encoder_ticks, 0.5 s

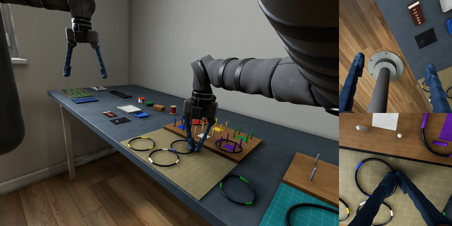R joints 68 28 -82 87 -142 105 19, 555 -120 17, 0 0 -100, 11 -99 0, 3. L joints 106 64 -103 110 -117 107 -129, 480 338 210, 1 0 -100, 64 -77 0, 124. Camera 58 -290 301, 83 47 -31, 51 -86 8
2823,2367,1120,3039,428,3247,2260,3,3256,2771,875,3304,714,3270,585,124

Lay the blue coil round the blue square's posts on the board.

2948,2319,1142,3022,462,3375,2252,0,3255,2771,875,3303,714,3270,585,124
